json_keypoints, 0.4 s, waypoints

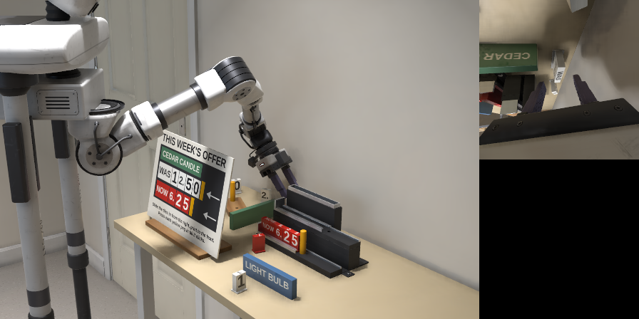R 709 334 74, 49 -32 -81, 54 84 0, 54. Base. Camera 617 -1460 753, -3 95 -31, 100 3 0
{"arm": {"points": [650.0, 372.4, 170.5, 689.5, 302.9, 73.6, 729.3, 365.3, 73.4]}, "base": [0.0, 0.0, 0.000]}

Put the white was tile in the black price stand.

{"arm": {"points": [664.8, 364.4, 126.9, 703.9, 295.0, 29.9, 743.8, 357.4, 29.6]}, "base": [-0.1, 0.1, 0.000]}
